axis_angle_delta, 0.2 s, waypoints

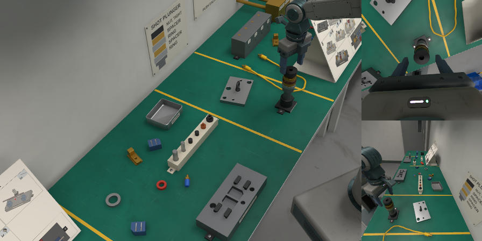R 559 -27 196, 0 0 -100, 18 -98 0, 72. Base. Camera -353 720 1117, 66 -23 -72, -40 -91 -8

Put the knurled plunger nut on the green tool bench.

position: 0.0 0.0 0.0; rotation: 0.76 0.55 0.35 0.1
base: 0.0 0.0 0.0
